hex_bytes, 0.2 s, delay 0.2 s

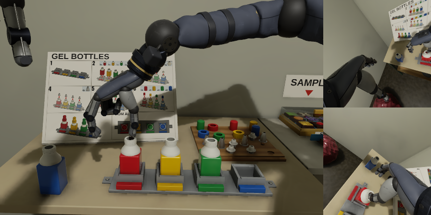R -100 218 502, 1 100 -2, -100 0 0, 62, tips 15 8 124, 24 85 125, 6 85 125, -10 40 66, -21 39 60. L -178 28 284, 0 100 0, 75 0 -66, 96, tips 15 12 123, 21 -106 124, 4 -106 125, -13 -107 122, -28 -104 102. Base. Camera 351, 1 31 95, 100 -2 0

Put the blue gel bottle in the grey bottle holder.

85CA4A7B87FE7F77B05A1800800800800800800800800800800800800800800800800800800800800800000800800800800800800800800800800800800800800800800800800
